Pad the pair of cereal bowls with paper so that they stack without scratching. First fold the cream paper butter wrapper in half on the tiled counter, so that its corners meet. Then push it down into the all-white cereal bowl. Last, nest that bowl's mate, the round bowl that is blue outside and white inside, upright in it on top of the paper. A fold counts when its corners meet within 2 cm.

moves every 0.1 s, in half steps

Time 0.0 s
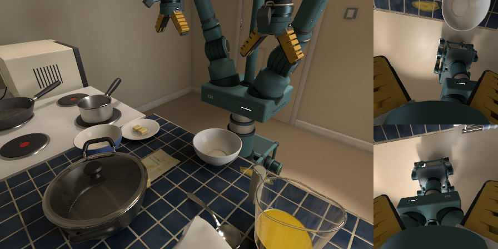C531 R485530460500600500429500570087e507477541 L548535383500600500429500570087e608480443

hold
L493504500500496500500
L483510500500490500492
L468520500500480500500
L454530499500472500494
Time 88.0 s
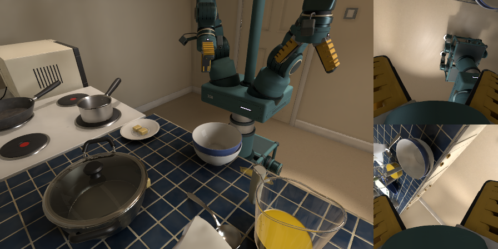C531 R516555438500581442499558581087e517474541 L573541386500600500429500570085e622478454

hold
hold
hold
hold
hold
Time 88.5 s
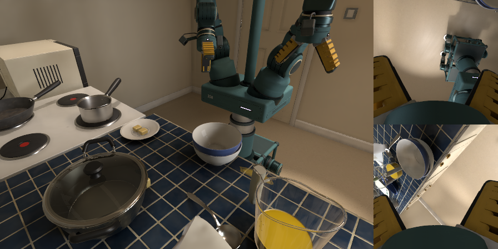C531 R516555438500581442499558581087e517474541 L573541386500600500429500570085e622478454

hold
hold
hold
hold
hold
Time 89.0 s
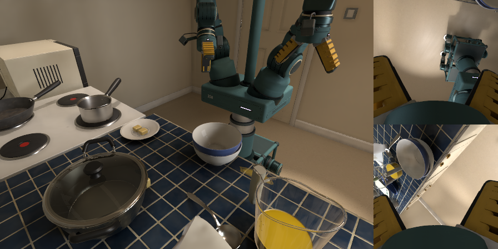C531 R516555438500581442499558581087e517474541 L573541386500600500429500570085e622478454

hold
hold
hold
hold
hold
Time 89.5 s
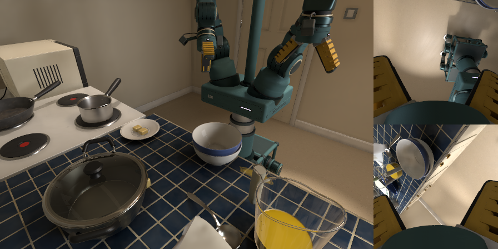C531 R516555438500581442499558581087e517474541 L573541386500600500429500570085e622478454

done
